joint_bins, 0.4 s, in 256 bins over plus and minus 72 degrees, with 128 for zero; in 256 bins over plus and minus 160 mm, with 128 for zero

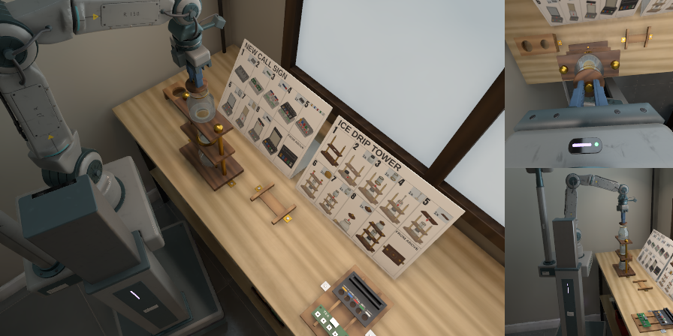R joints 38 0 -40 109 0 71 -1, 138 -373 398, 0 -1 -100, -97 -23 0, 17. Torso joints 569. Base. Camera -584 -202 1095, 49 -23 -84, -43 -90 -1

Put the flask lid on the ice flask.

128 129 128 130 129 125 128 25 128 128 128 128
